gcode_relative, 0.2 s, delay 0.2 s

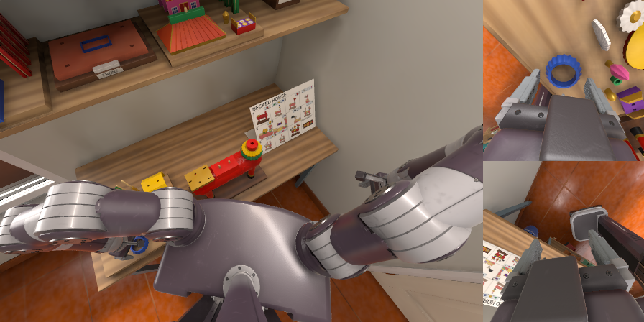R 256 -392 324, 0 -1 -100, -100 3 -1, 94. L -30 483 70, 0 1 -100, 100 -7 0, 89. Base. Camera 2 11 969, 45 8 -89, 17 -99 0

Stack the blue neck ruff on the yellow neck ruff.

T2 G91 G1 X0.1 Y0.5 Z-8.5
